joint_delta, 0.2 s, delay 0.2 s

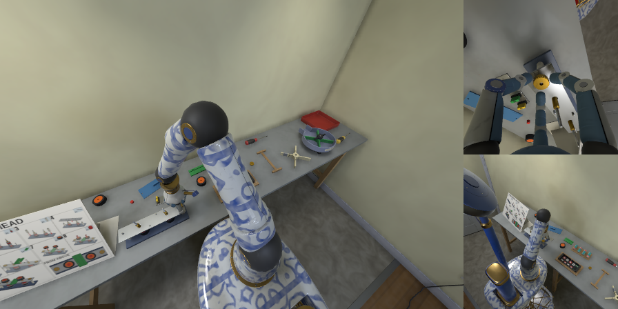R joints -7 31 21 122 -16 28 -81, 409 180 96, 0 7 -100, -51 86 6, 34, tips 0 -25 147, 22 13 147, -21 12 146. Torso joints 580. Base. Camera 10 113 803, 59 -32 -74, -48 -88 0

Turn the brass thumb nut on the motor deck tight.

R609536631501342524111499i500500500m500500500
